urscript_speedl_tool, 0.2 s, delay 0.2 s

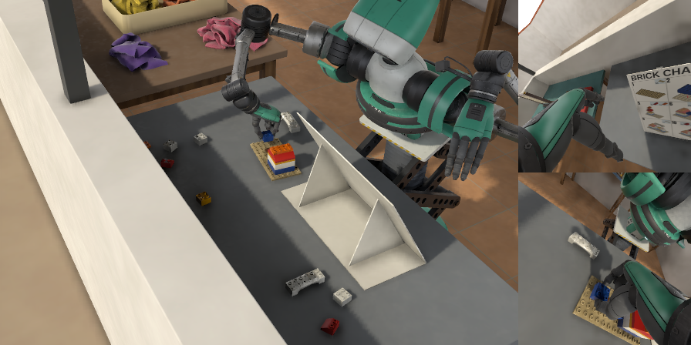R 30 1138 1597, 1 100 0, 94 -1 35, 14, tips 17 27 124, 16 68 125, 7 45 62, -10 43 56, -22 42 51. L 448 852 1107, 0 100 0, 44 0 90, 96, tips 15 12 123, 21 -106 124, 4 -106 125, -13 -107 122, -28 -104 102. Base. Camera 1189, 0 63 78, 100 0 0

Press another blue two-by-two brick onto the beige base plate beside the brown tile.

speedl(in_tool([-0.004, -0.001, 0.042, 0.01, 0.03, 0.00]), a=5) # right
rq_move(255) # right
set_thumb([0.000, 0.000, 0.000]) # right
set_index([0.000, 0.000, 0.000]) # right
set_middle([0.000, 0.000, 0.000]) # right
set_ring([0.000, 0.000, 0.000]) # right
set_little([0.000, 0.000, 0.000]) # right
speedl(in_tool([0.000, 0.000, 0.000, 0.00, 0.00, 0.00]), a=5) # left
rq_move(0) # left
set_thumb([0.000, 0.000, 0.000]) # left
set_index([0.000, 0.000, 0.000]) # left
set_middle([0.000, 0.000, 0.000]) # left
set_ring([0.000, 0.000, 0.000]) # left
set_little([0.000, 0.000, 0.000]) # left
set_base([0.000, 0.000, 0.00])
